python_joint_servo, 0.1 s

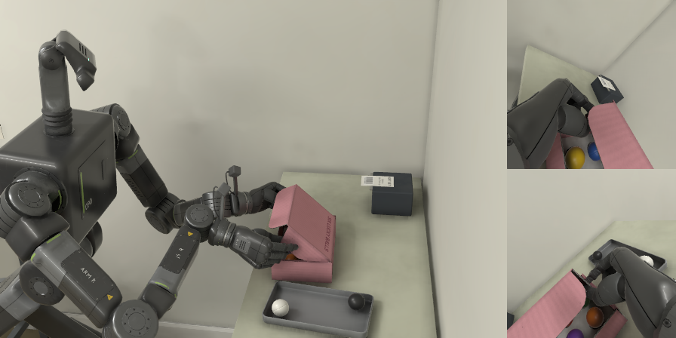R joints 55 18 -70 111 -18 -88 148, 559 2 900, 75 54 -38, 59 -81 1, 0, tips 16 36 125, 17 56 126, 7 45 63, -10 43 56, -22 41 51. L joints 24 12 -32 115 -51 -84 139, 553 206 900, 97 -5 -22, -5 -100 1, 0, tips 16 -38 124, 18 -50 125, 7 -45 63, -10 -42 56, -22 -42 51. Torso joints 210. Base. Camera 746 -1181 1727, -19 87 -46, 98 19 -5
right.servo_j([0.959, 0.320, -1.219, 1.930, -0.307, -1.543, 2.586])
right.gripper.move(0.000)
right.move_thumb(0.016, 0.036, 0.125)
right.move_index(0.017, 0.056, 0.126)
right.move_middle(0.007, 0.045, 0.063)
right.move_ring(-0.010, 0.043, 0.056)
right.move_little(-0.022, 0.041, 0.051)
left.servo_j([0.411, 0.210, -0.561, 2.003, -0.897, -1.459, 2.424])
left.gripper.move(0.000)
left.move_thumb(0.016, -0.038, 0.124)
left.move_index(0.018, -0.050, 0.125)
left.move_middle(0.007, -0.045, 0.063)
left.move_ring(-0.010, -0.042, 0.056)
left.move_little(-0.022, -0.042, 0.051)
torso.move(0.210)
base.move(0.000, 0.000, 0.000)

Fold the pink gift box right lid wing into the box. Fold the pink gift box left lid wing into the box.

right.servo_j([0.958, 0.333, -1.215, 1.939, -0.286, -1.527, 2.579])
right.move_thumb(0.016, 0.035, 0.125)
right.move_index(0.017, 0.057, 0.126)
right.move_middle(0.007, 0.044, 0.063)
right.move_little(-0.021, 0.041, 0.052)
left.servo_j([0.413, 0.211, -0.560, 1.994, -0.890, -1.459, 2.420])
left.move_thumb(0.017, -0.045, 0.122)
left.move_index(0.018, -0.044, 0.123)
left.move_ring(-0.010, -0.043, 0.055)
left.move_little(-0.021, -0.041, 0.052)
